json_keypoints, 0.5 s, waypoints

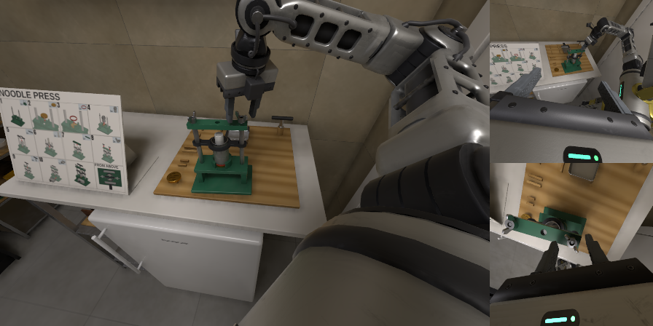R 405 -316 257, 27 -7 -96, -28 -96 -1, 52. L 357 215 558, 26 -83 -49, -96 -29 0, 110. Base. Head -42 43. Camera 102 -55 466, 54 -49 -68, -67 -74 0
{"right": {"points": [372.2, -307.8, 371.6, 415.3, -281.8, 256.9, 395.1, -350.6, 256.1]}, "left": {"points": [326.1, 314.9, 617.0, 294.6, 196.0, 557.8, 418.8, 234.3, 557.5]}, "base": [0.0, 0.0, 0.000], "head": [-0.732, 0.750]}

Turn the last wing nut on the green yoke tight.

{"right": {"points": [397.6, -304.1, 381.8, 408.0, -269.8, 261.8, 387.7, -338.5, 261.8]}, "left": {"points": [326.0, 314.9, 616.9, 294.5, 196.1, 557.7, 418.7, 234.3, 557.5]}}
